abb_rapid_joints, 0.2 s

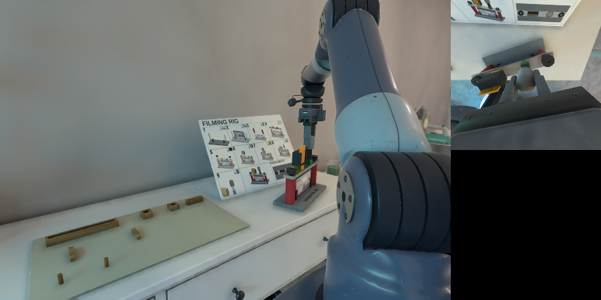R joints 45 49 49 0 82 -61, 475 -415 1102, 1 0 -100, 28 -96 1, 35. Torso joints 585. Base. Camera -45 331 1263, 79 -58 -21, -59 -80 -1
MoveAbsJ [45.1,49.1,48.7,0.3,81.7,-61.5], vmax, fine, tool0;
g_MoveTo 34.8;
Set_torso [584.8];
Set_base [0.0,0.0,0.0];

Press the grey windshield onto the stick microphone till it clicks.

MoveAbsJ [45.1,49.8,49.5,0.3,80.5,-61.4], vmax, fine, tool0;
g_MoveTo 24.6;
